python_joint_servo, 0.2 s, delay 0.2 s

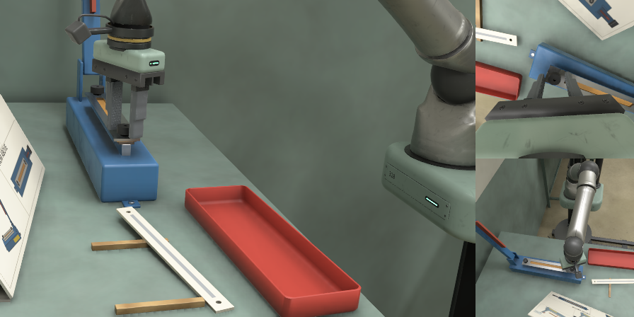R joints -21 49 -27 62 21 73 148, 690 85 103, 0 0 -100, 48 -88 0, 41. Torso joints 445. Camera 916 1164 422, -34 -89 -31, -94 33 9
arm.servo_j([-0.366, 0.857, -0.467, 1.088, 0.362, 1.270, 2.581])
arm.gripper.move(0.041)
torso.move(0.445)

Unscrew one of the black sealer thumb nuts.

arm.gripper.move(0.001)
